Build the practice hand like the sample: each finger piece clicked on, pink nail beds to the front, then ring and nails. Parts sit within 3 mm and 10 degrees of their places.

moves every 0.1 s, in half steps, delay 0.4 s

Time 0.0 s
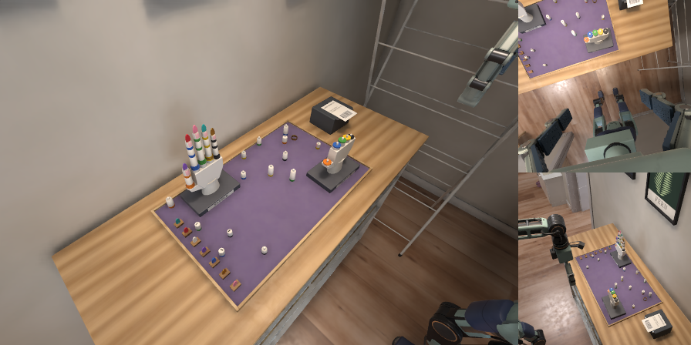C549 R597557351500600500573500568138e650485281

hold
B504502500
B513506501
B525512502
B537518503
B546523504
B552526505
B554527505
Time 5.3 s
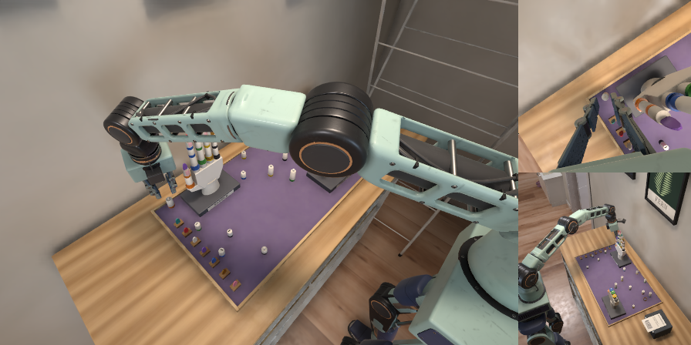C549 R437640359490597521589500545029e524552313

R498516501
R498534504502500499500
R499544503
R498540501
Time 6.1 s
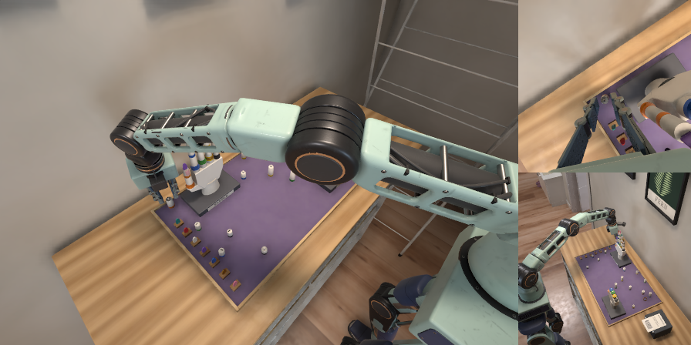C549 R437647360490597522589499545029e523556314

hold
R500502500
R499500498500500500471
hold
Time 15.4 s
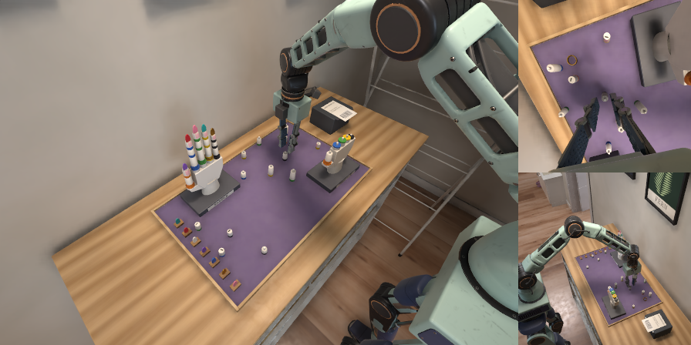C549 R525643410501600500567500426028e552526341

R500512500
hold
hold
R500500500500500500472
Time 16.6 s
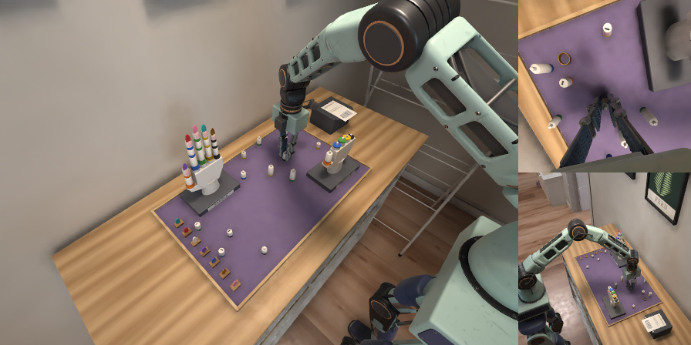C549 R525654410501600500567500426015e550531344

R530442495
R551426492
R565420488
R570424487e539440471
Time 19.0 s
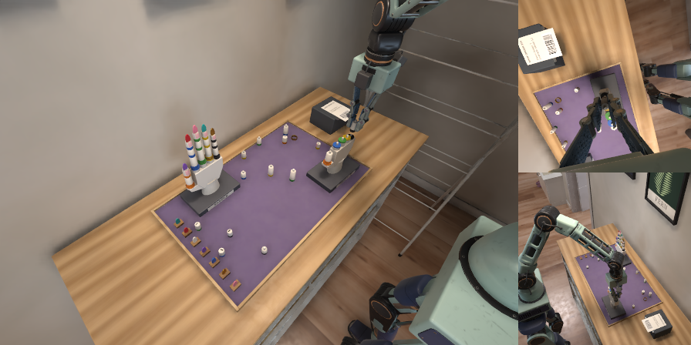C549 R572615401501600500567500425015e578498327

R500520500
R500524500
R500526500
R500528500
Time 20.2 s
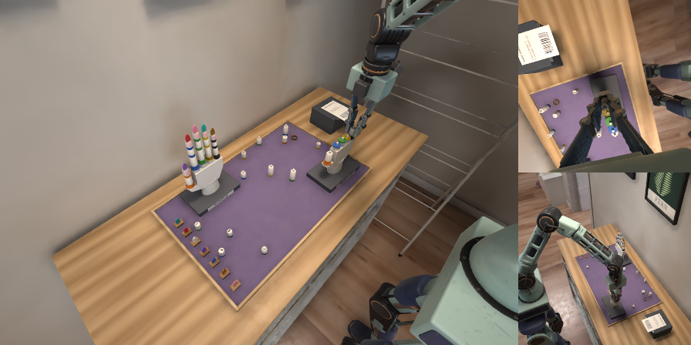C549 R572620401500600501567501426015e577500330

hold
R500494500500500500513
hold
hold
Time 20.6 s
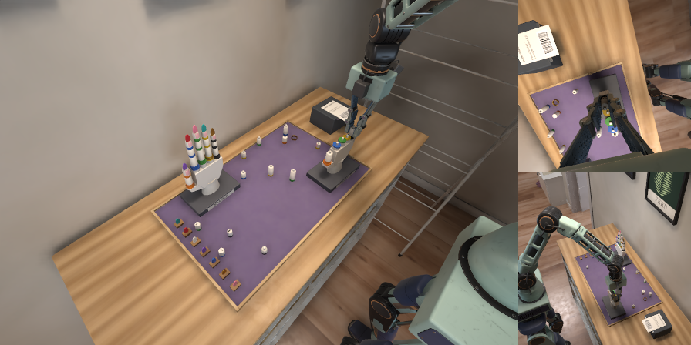C549 R572620401501600501567500426015e577499329

hold
R500498500
R500482500
R497462499
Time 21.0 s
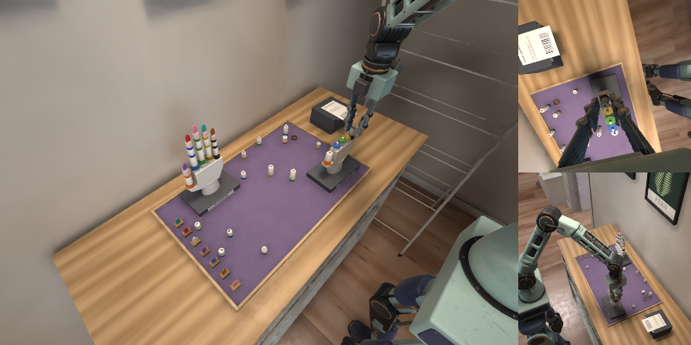C549 R572619401501600501567500426028e577499329

R489444497
R475438494
R450464491
R429502488
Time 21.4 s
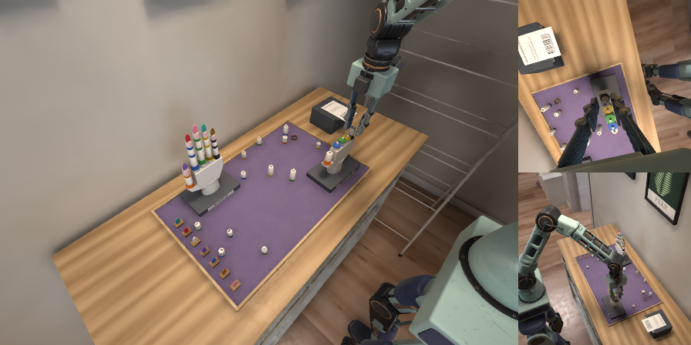C549 R572616402501600501567500426028e577499328

R414530487
R408542484498500501500
R407550483
R409552483
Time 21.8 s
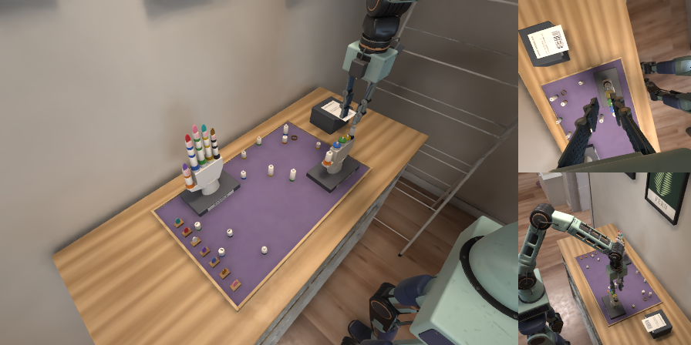C549 R564607400501600501567500425028e578496323

R408550484
R408550484
R411552485
R412556484
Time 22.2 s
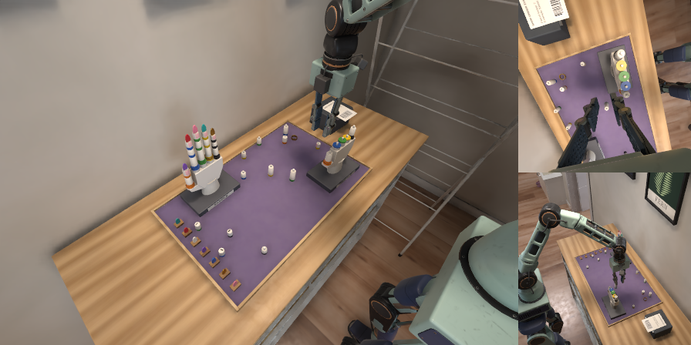C549 R545616397501600500567499425028e569501325

R418560485
R429562488
R455554493
R485538498
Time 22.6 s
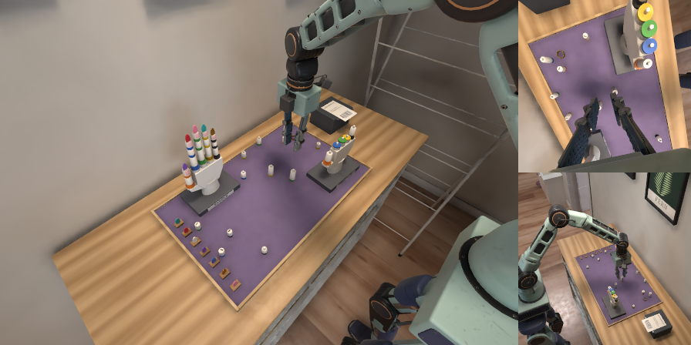C549 R524628394501600500567499426028e557509326

R498518501
hold
hold
hold
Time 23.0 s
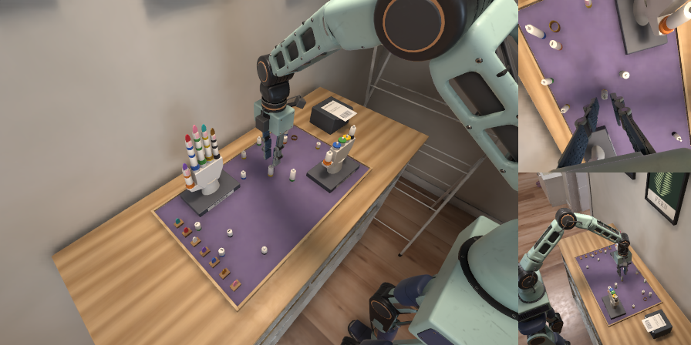C549 R512640392501600500567499426028e547520328

R500500500
R500504500
R502524499
R502544499
R500552500
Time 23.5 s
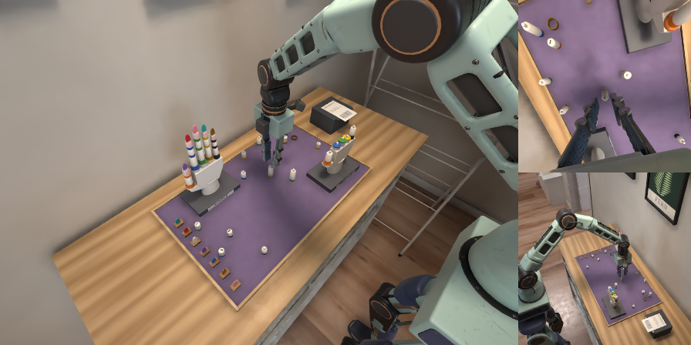C549 R512642392501600501567500426028e547521329

R500546500
R500530500
R500514500
hold
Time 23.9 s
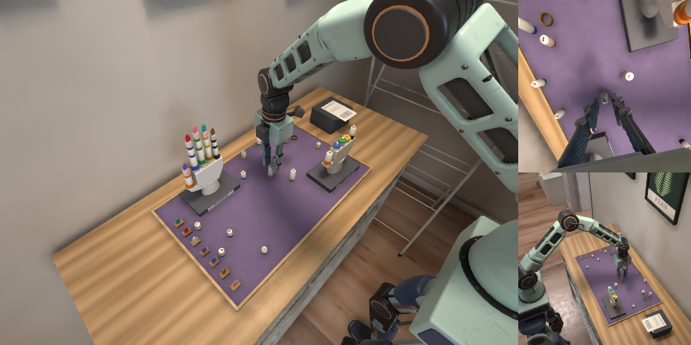C549 R512648391501600500567500426028e546523330

hold
R500500500498500501472
hold
R500500500
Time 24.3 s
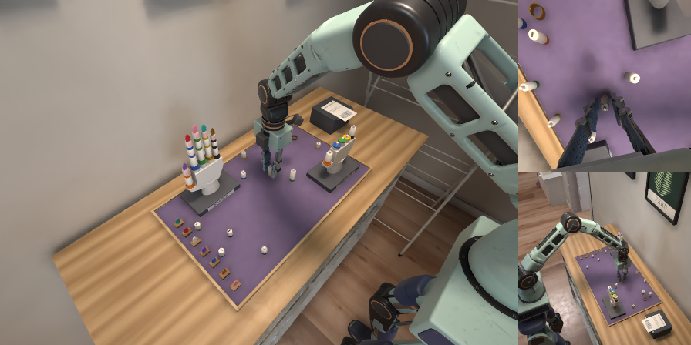C549 R512654392501600501567500426028e544527332

hold
hold
hold
R503496501
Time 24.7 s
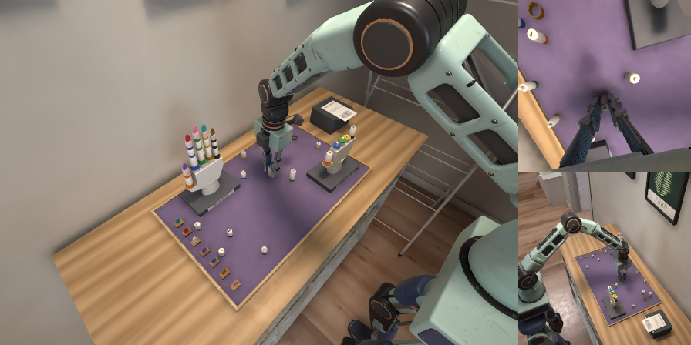C549 R512654392500600500567500426017e544527333

R507484500
R518468503
R541448505
R564434508
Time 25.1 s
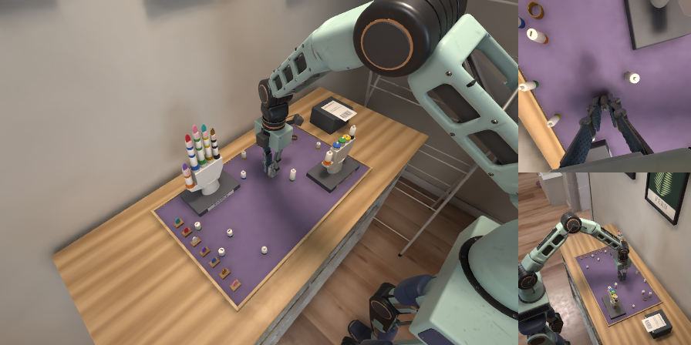C549 R512654391500600500567500426016e544527333

R576428509
R578432508
R578432508
R578432508
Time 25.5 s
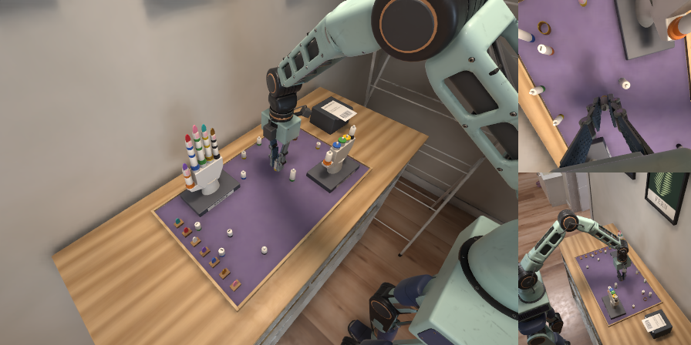C549 R518645392500600500567500426016e548521331

R579432510
R581432509
R582434510
R582440510e541472479
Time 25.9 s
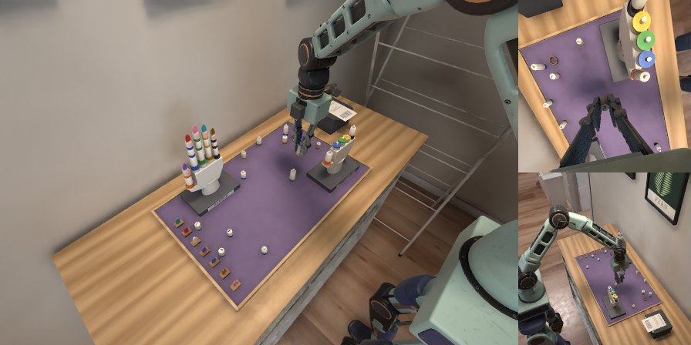C549 R536630394499600500567500426016e560508328

R581456509
R575476507
R554498507
R524514504
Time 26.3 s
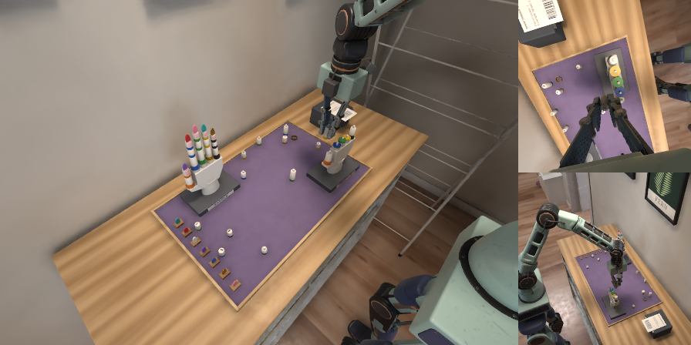C549 R554615396499600500567500425016e572499324

R506514501
hold
R500500500502500499500
R500500500
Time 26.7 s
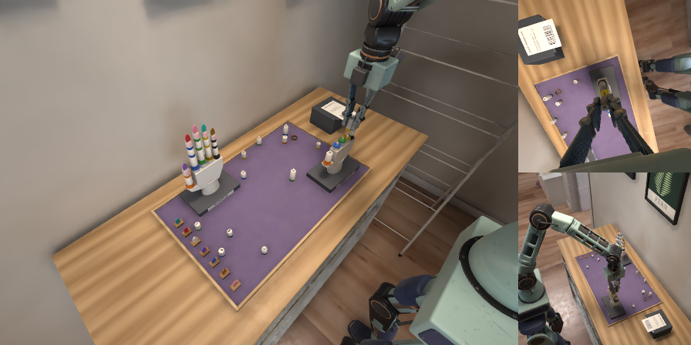C549 R568611397499600500567500425016e579496322

hold
hold
R498508501
R498516501
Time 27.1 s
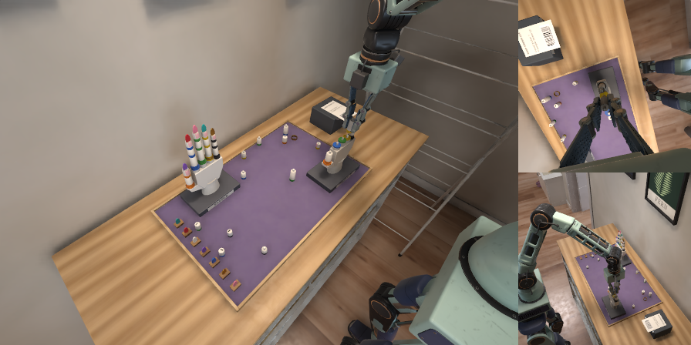C549 R568612397500600500567500425016e578496323

R500520500
R500518500
R500518500
R500520500
R500520500
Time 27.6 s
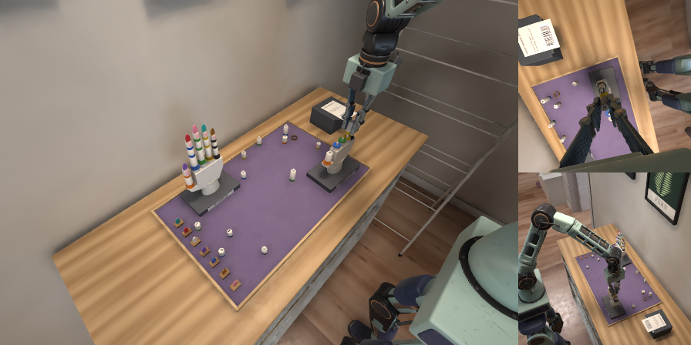C549 R568614397501600500567500425016e577497324

R500524500
R500526500
R500528500500500500500
hold
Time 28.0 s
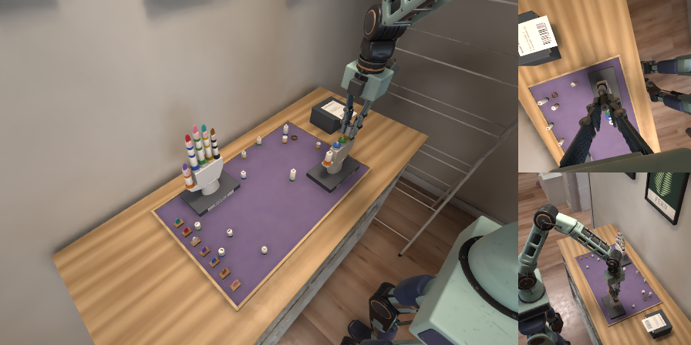C549 R568617397500600500567500425016e576498325

hold
R500518500
R500510500
R500502500
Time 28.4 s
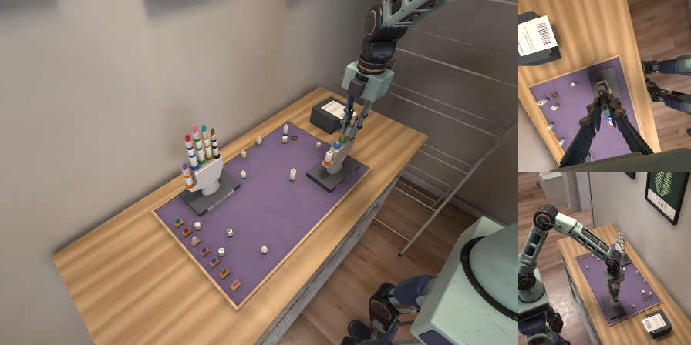C549 R568617397500600501567501425016e576498326

R500496500
R500494500
hold
hold
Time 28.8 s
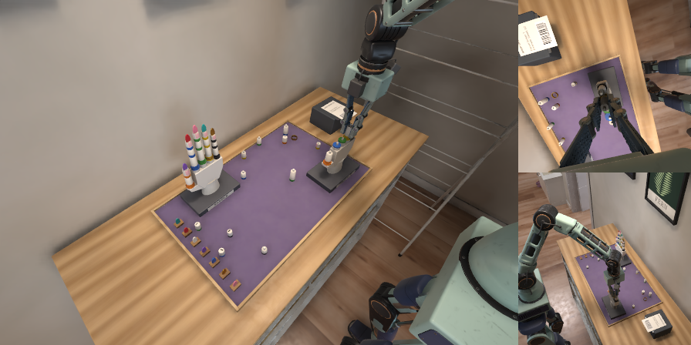C549 R568617397500600501567501425016e577498325

R500494500500500500512
hold
hold
hold
R500492500
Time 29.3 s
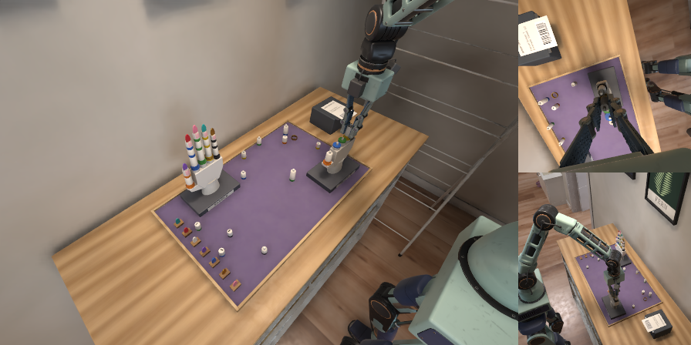C549 R568617397500600501567500425016e577497325

R499472498
R495450496
R488430496
R472440494
